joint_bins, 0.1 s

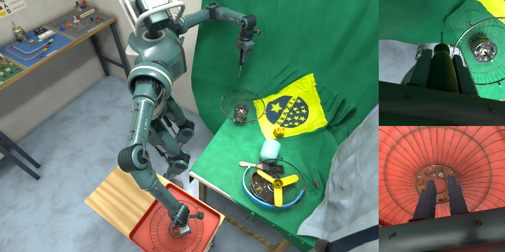R joints 13 85 -70 72 107 -36 128, 217 -621 712, -2 0 -100, 50 -87 -2, 18. L joints 85 52 -75 105 -89 101 80, 448 233 1047, 0 -1 -100, 45 -89 1, 29. Torso joints 432. Base. Camera 328 -888 1820, -11 61 -78, 99 14 -4

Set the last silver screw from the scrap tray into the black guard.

128 126 128 126 128 129 128 42 128 128 128 128 128 128 128 0 128 128 128 128
